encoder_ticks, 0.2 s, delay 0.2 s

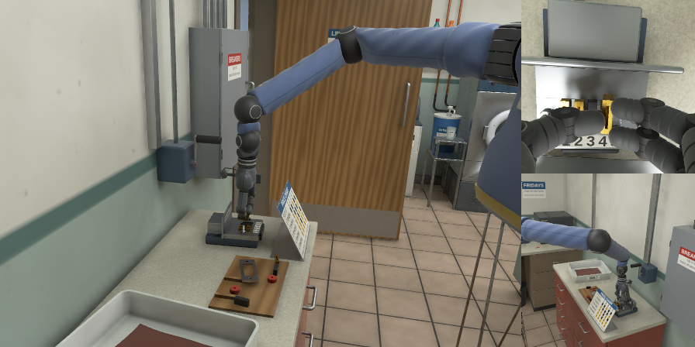R joints 96 63 -123 97 -63 -5 -140, 700 -578 82, 4 -7 -100, -14 -99 7, 4, tips 0 -14 159, 15 12 160, -15 12 160. Torso joints 908. Camera 676 745 650, -2 -95 -30, -100 1 3
3145,2769,643,3148,1336,1986,457,4,0,-14,159,15,12,160,-15,12,160,908

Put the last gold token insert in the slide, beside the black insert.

3139,2789,642,3185,1355,1941,475,0,0,-7,155,15,6,157,-15,6,157,908
